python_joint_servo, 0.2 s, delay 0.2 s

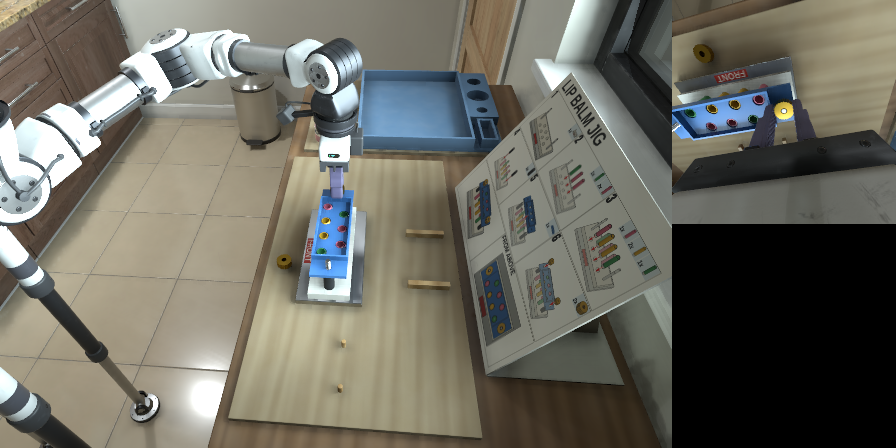R joints -37 98 79 97 81 100 145, 745 -111 103, 0 0 -100, 46 89 0, 25. Torso joints 604. Camera 509 -675 612, 27 66 -70, 92 -40 -3
arm.servo_j([-0.637, 1.707, 1.382, 1.686, 1.410, 1.742, 2.539])
arm.gripper.move(0.025)
torso.move(0.604)

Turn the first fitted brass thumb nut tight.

arm.servo_j([-0.638, 1.709, 1.383, 1.689, 1.411, 1.733, 2.517])
arm.gripper.move(0.040)
